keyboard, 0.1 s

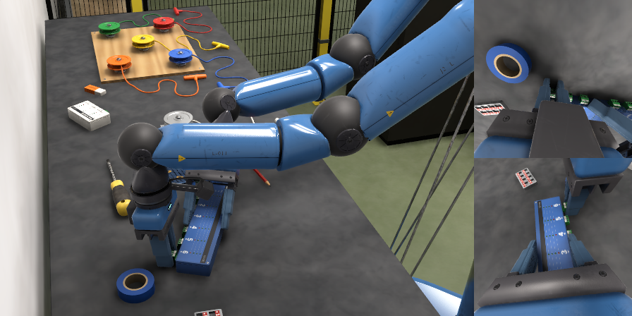R -56 687 844, -12 71 -70, -99 0 17, 60. L -123 700 766, 11 99 -2, 18 0 98, 15. Base. Camera 1565, 0 54 84, 100 0 0

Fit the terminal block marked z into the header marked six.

R> x10 L> x15
